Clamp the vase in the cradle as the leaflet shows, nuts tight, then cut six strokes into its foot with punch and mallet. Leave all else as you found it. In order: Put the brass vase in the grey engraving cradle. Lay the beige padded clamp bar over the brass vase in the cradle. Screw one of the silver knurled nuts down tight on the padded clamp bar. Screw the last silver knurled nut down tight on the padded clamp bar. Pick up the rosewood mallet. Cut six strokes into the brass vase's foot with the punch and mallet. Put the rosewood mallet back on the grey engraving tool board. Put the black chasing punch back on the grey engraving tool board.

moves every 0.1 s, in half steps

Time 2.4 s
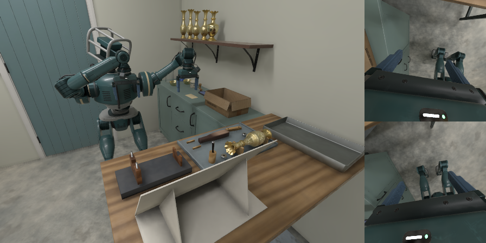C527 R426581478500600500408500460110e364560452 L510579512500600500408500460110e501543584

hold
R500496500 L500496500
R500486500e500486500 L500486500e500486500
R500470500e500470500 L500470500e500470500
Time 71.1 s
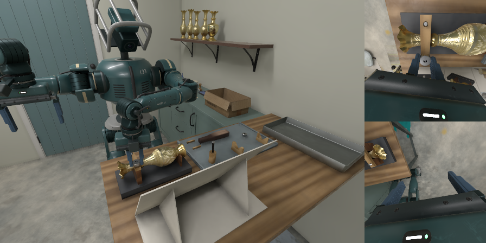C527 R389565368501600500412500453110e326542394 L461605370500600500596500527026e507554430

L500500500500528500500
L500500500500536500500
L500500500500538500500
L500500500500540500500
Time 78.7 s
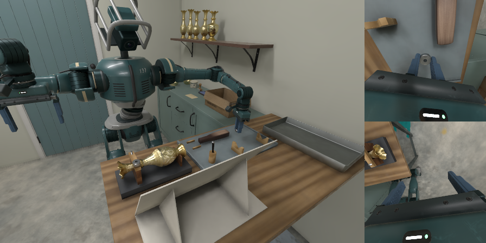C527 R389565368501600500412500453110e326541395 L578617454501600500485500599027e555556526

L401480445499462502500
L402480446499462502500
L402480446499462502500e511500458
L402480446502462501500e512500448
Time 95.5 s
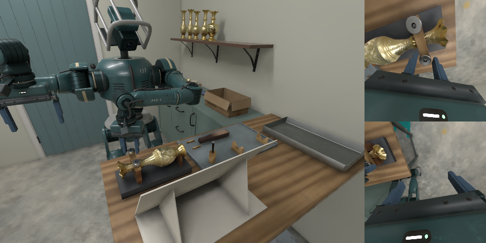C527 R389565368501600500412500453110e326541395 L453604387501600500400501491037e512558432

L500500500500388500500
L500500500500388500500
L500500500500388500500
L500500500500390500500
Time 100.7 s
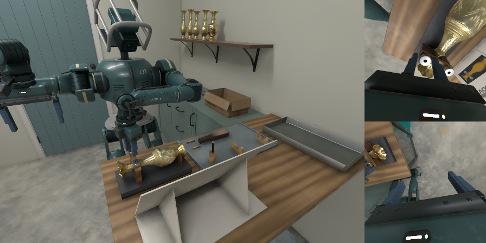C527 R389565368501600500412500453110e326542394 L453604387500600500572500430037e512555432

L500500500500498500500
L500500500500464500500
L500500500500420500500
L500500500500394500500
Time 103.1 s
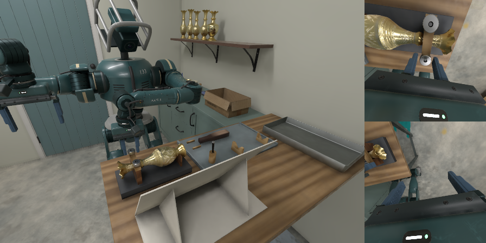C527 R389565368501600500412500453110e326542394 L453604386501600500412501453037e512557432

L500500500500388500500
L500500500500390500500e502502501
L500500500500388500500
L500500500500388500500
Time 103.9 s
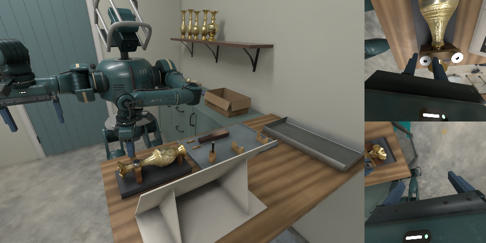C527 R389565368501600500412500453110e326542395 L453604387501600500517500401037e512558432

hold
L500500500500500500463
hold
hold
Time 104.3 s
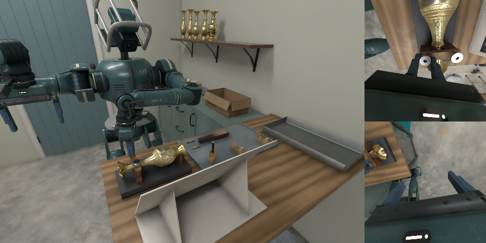C527 R389565368501600500412500453110e326542395 L453604386501600500517500401027e512558432

hold
L500500500500504500500
L500500500500536500500
L500500500500580500500
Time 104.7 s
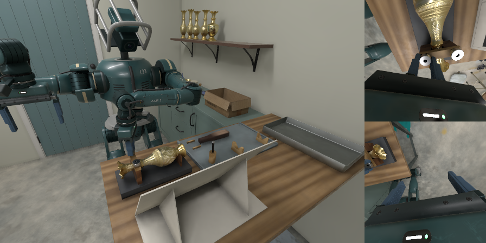C527 R389565368501600500412500453110e326542395 L453604386501600500499500400026e512558432

L500500500500606500500
L500500500500610500500e500494500
L500500500500612500500
L500500500500612500500
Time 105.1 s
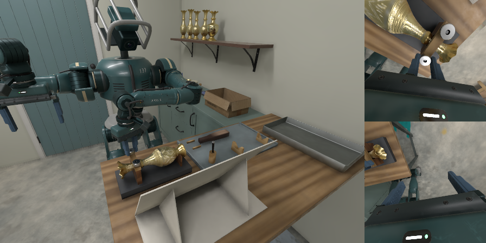C527 R389565368501600500412500453110e326541395 L453605386501600500428500431026e512558432

L500500500500610500500
L500500500500612500500
L500500500500612500500e501492498
L502500501500612500500
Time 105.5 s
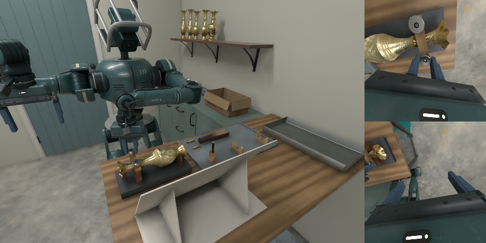C527 R389566368500600500412500453110e326542395 L453605386500600499400500504026e512557432

L502500501500612500500
L502500501501612498500
L502500501501610498500e500490500
L500500500500610500500
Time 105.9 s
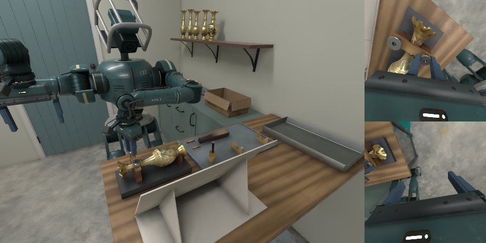C527 R389565368501600500412500453110e326543394 L453605386500600500434501575026e512556432

L500500500500612500500
L500500500500612500500
L500500500500612500500
L500500500500612500500e500494500
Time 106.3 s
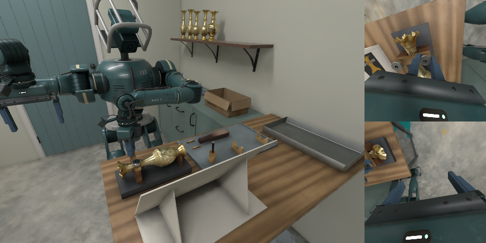C527 R389565368501600500412500453110e326543394 L453605386500600500509500600026e512556432

L500500500500612500500
L500500500500612500500
L500500500500612500500
L500500500500612500500
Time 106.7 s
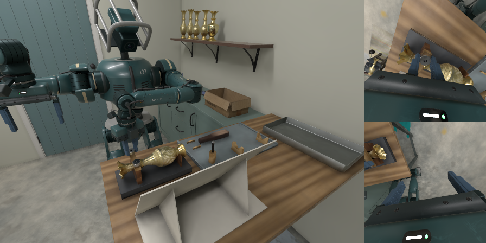C527 R389565368501600500412500453110e326542395 L453605386500600500578500563026e512556432

L500500500500612500500e498496499
L500500500500612500500
L500500500500612500500
L502500501500612500500e501494498
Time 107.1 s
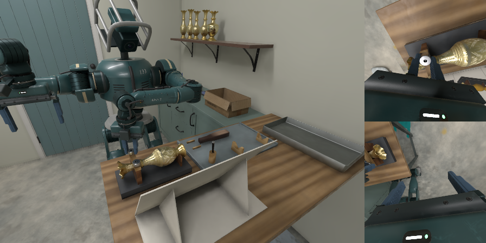C527 R389565368501600500412500453110e326542395 L453605386500600500600500497026e512556432

L502500501500612500500
L502500501500608500500
L502500501500574500500
L500500500500532500500
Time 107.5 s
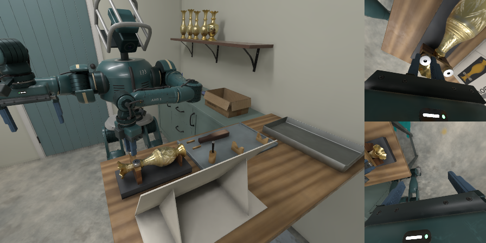C527 R389565368501600500412500453110e326543394 L453605386500600500572500431026e512555432

hold
hold
L502500501500500500514
L502500501500500500511
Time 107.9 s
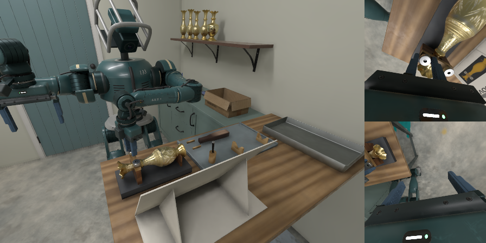C527 R389565368501600500412500453110e326543394 L453605387500600500572500430036e512555432

hold
hold
L498500499500498500500
L500500500500464500500
L500500500500420500500e500496500
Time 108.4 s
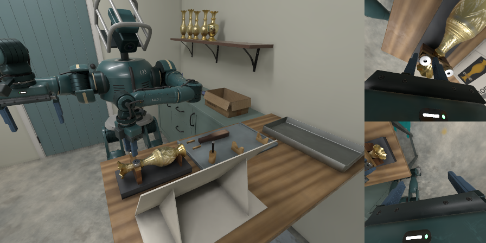C527 R389565368501600500412500453110e326543394 L453605386500600500578500437037e512555432

L500500500500394500500
L500500500500390500500
L500502500500390500500
L500500500500388500500e498500499
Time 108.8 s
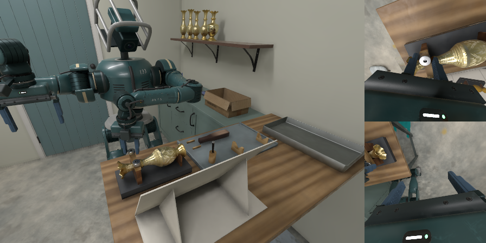C527 R389565368501600500412500453110e326542395 L453605386500600500600500510037e512556432

L500500500501388498500
L500500500501388498500
L500500500500388500500e498500499
L500500500500388500500
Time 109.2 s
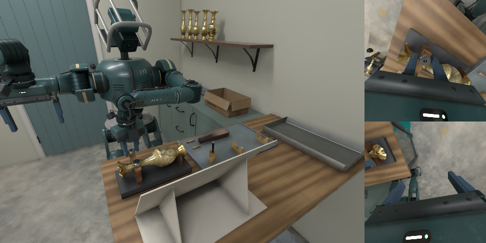C527 R389565368501600500412500453110e326542394 L453605386500600500561500579037e512556432

L500500500500388500500
L500500500500390500500
L500500500500390500500e498500499
L500500500500388500500
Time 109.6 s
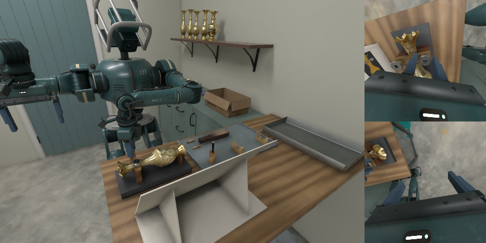C527 R389565368501600500412500453110e326542394 L453605386500600500486500599037e512556432

L500500500500388500500
L500500500500388500500e498500499
L500500500500390500500
L500500500500388500500
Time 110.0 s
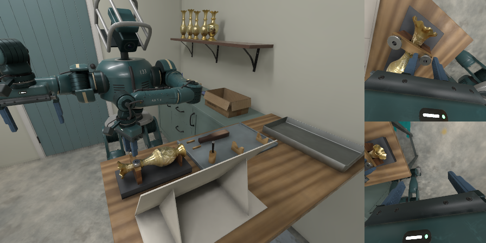C527 R389565368501600500412500453110e326542394 L453605386500600500418500558037e512557432

L500500500500388500500e500502500
L500500500500388500500
L500500500500388500500
L500500500500390500500e500500500
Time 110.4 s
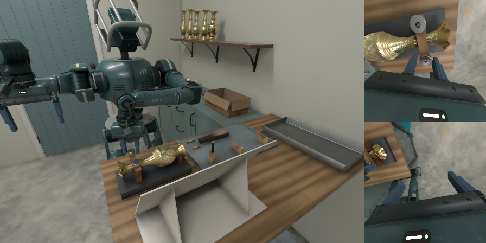C527 R389565368501600500412500453110e326542395 L453605386500600500402500481037e512558432

L500500500500390500500
L500500500500388500500
L499500502500388500500
L500500500500388500500e500500500
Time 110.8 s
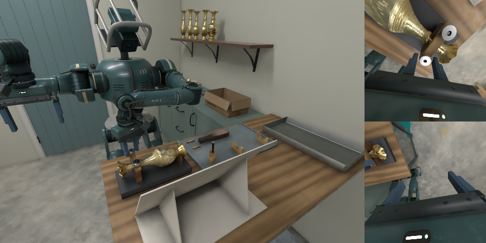C527 R389565368501600500412500453110e326542395 L453605386501600500446500416037e512558432

L500500500500390500500
L500500500500392500500
L500500500500424500500
L500500500500466500500
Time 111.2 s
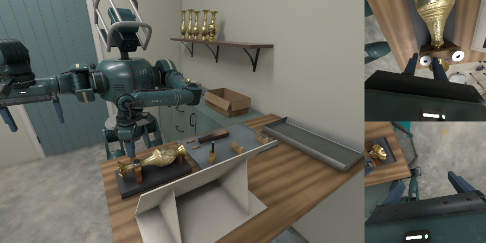C527 R389565368501600500412500453110e326542395 L453605387501600500514500401037e512559432

hold
hold
L500500500500502500463
hold
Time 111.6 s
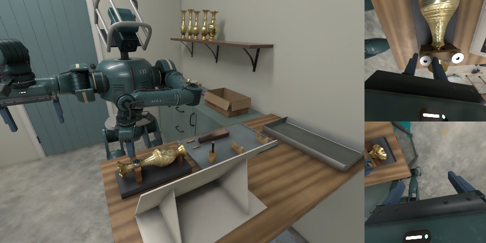C527 R389565368501600500412500453110e326542395 L453605387500600500517500401032e512559432

hold
hold
L500500500500502500500
L500500500500534500500
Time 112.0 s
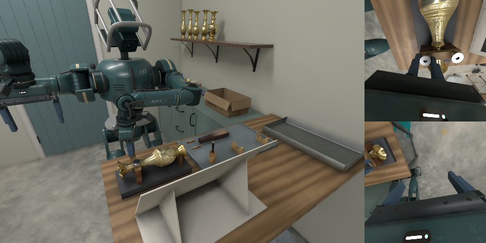C527 R389565368501600500412500453110e326542394 L453605386500600500514500401026e512559432

L500500500500574500500
L500500500500600500500e500494500
L500500500500604500500
L500500500500604500500
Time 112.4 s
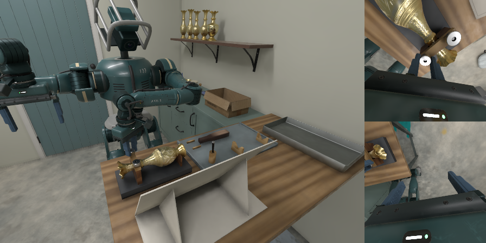C527 R389565368501600500412500453110e326541395 L453605386501600500447500415026e512558432

L500500500500604500500
L500500500500606500500e504490501
L500500500500606500500
L500500500500606500500
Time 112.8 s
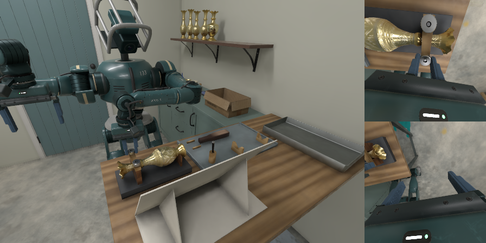C527 R389565368501600500412500453110e326543394 L453605386501600500403501475026e512557432

L500500500500606500500
L500500500500604500500
L500500500500604500500e502496501
L502500501500606500500
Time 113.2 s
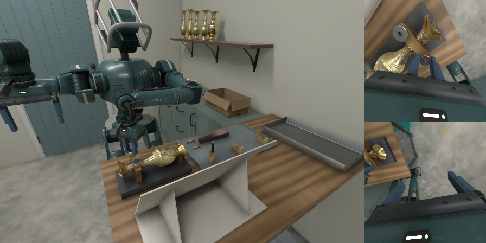C527 R389565368501600500412500453110e326543394 L453605386501600499413501548026e512557432

L502500501500606500500
L502500501500606500500e501492498
Re500500500 L502500501501604498500
L502500501501604498500
